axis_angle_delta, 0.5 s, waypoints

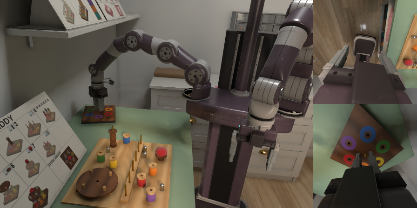R 71 -708 832, 1 0 -100, -22 -98 0, 24. L 410 55 955, 0 0 -100, 0 -100 0, 94. Base. Camera 1037 -24 1377, -86 -31 -41, -36 93 4

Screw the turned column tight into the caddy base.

right position: 4.4 4.1 2.6; rotation: 0.01 0.03 1.00 9.6
left rotation: -0.93 -0.37 0.05 0.1
base: 0.0 0.0 0.0
